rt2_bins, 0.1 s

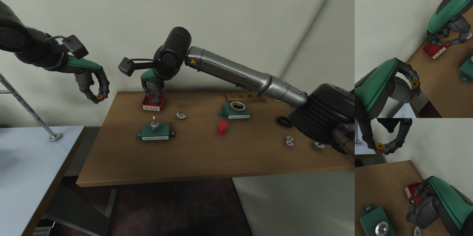R 570 7 950, 2 2 -100, 89 45 3, 10, tips 18 29 106, 18 63 108, 7 44 64, -10 42 57, -22 41 52. L 555 162 988, 0 1 -100, -93 37 0, 16, tips 15 -31 124, 23 -61 125, 6 -63 126, -10 -43 56, -22 -42 51. Base. Camera 179 -13 1229, 72 -13 -68, -15 -99 3

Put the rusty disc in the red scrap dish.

0 144 129 122 128 127 131 239 128 128 128 128 128 128 128 128 128 128 128 128 128 128 128 128 128 128 128 128 128 253 128 128 128 128 128 128 128 128 128 128 128 128 128 128 128 128 128 128
